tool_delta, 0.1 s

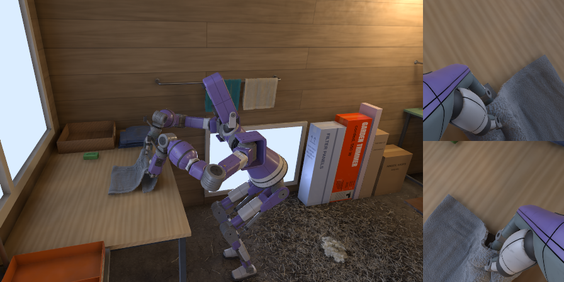R -360 739 1483, -8 65 -76, -46 65 61, 0, tips 14 39 125, 22 51 126, 3 52 126, -13 46 122. L -304 739 1282, -46 65 60, 7 -65 76, 0, tips 15 -41 124, 23 -55 127, 2 -50 126, -13 -47 121. Base. Camera 837, 1 40 92, 100 -2 0

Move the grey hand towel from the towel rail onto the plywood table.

R485504503500499501500t505537481i496477489m502489494r500500500 L485497503500498499500t505466482i496527487m503510494r500500500 B500500500
